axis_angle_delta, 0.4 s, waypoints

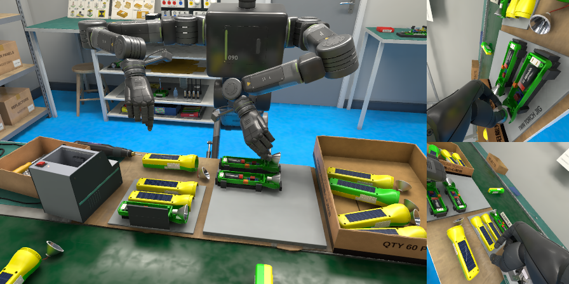R 461 -267 914, 0 1 -100, 90 43 0, 5, tips 15 33 125, 16 61 126, 7 44 74, -10 40 66, -21 39 60. L 438 87 819, 3 64 -77, -100 5 0, 0, tips 16 -36 125, 16 -59 126, 7 -44 67, -10 -41 60, -22 -40 54. Camera 1252 2 1322, -86 -9 -50, -10 99 1

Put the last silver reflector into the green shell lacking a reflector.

right gripper: 0.4; thumb: 0.0 0.0 0.0; index: 0.0 0.0 0.0; middle: 0.0 0.0 0.0; ring: 0.0 0.0 -0.1; little: 0.0 0.0 0.0
left position: 0.0 -0.1 -0.4; rotation: 0.41 -0.10 -0.91 2.5; gripper: 0.0; thumb: 0.1 -0.4 -0.1; index: 0.1 0.5 -0.1; middle: 0.0 0.0 -0.1; ring: 0.0 0.0 0.0; little: 0.1 0.0 -0.1
